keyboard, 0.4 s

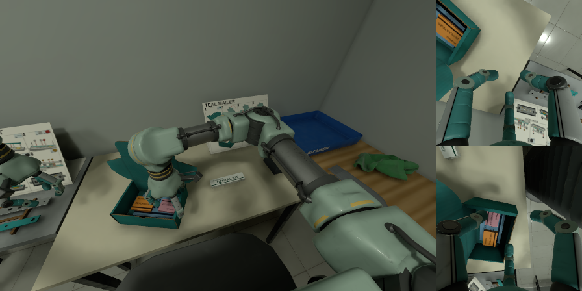R -146 447 244, 0 100 0, -39 0 -92, 83, tips 0 -50 146, 43 24 146, -43 25 146. L -526 402 243, 0 100 0, -35 0 -94, 44, tips 0 30 146, 26 -15 147, -26 -15 146. Base. Camera 1412, 0 65 76, 100 0 0

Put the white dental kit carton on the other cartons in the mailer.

R> d98 r6 w25 q11
